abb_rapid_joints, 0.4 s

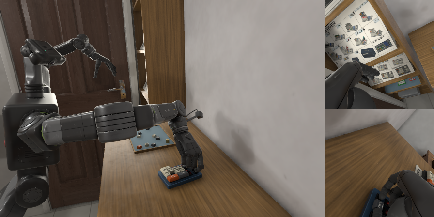R joints 124 55 -124 93 75 -101 127, 507 -448 23, 0 0 -100, -9 -100 0, 10, tips 18 29 107, 18 63 108, 7 45 62, -10 42 56, -22 42 51. L joints 5 128 43 109 115 -77 42, 407 273 310, 0 0 -100, -100 0 0, 96, tips 15 12 123, 21 -106 124, 4 -106 125, -13 -107 122, -28 -104 102. Torso joints 190. Base. Camera 118 -959 451, 46 84 -29, 87 -49 -5
T_ROB_R: MoveAbsJ [124.5,55.2,-123.7,93.0,74.8,-100.7,127.5], vmax, fine, tool0;
T_ROB_R: g_MoveTo 9.7;
T_ROB_R: Set_thumb [17.7,29.3,106.9];
T_ROB_R: Set_index [18.2,63.1,108.3];
T_ROB_R: Set_middle [6.6,45.0,62.3];
T_ROB_R: Set_ring [-9.7,41.9,56.2];
T_ROB_R: Set_little [-21.9,41.6,50.7];
T_ROB_L: MoveAbsJ [5.3,127.6,42.8,109.4,115.2,-77.5,42.2], vmax, fine, tool0;
T_ROB_L: g_MoveTo 96.0;
T_ROB_L: Set_thumb [15.0,12.0,123.1];
T_ROB_L: Set_index [21.1,-105.6,124.2];
T_ROB_L: Set_middle [4.0,-106.2,125.3];
T_ROB_L: Set_ring [-12.6,-106.9,121.5];
T_ROB_L: Set_little [-28.2,-104.4,102.2];
Set_torso [190.1];
Set_base [0.0,0.0,0.0];

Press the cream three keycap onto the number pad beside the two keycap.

T_ROB_R: MoveAbsJ [128.0,53.9,-123.0,95.4,76.9,-103.3,126.7], vmax, fine, tool0;
T_ROB_R: g_MoveTo 9.1;
T_ROB_R: Set_thumb [17.6,29.6,106.9];
T_ROB_R: Set_index [18.3,63.2,108.3];
T_ROB_R: Set_middle [6.6,44.1,70.6];
T_ROB_R: Set_ring [-9.7,40.8,62.4];
T_ROB_R: Set_little [-21.9,40.4,54.8];
T_ROB_L: MoveAbsJ [5.2,127.5,42.7,109.5,115.1,-77.3,42.2], vmax, fine, tool0;
Set_base [-0.2,-0.1,0.0];
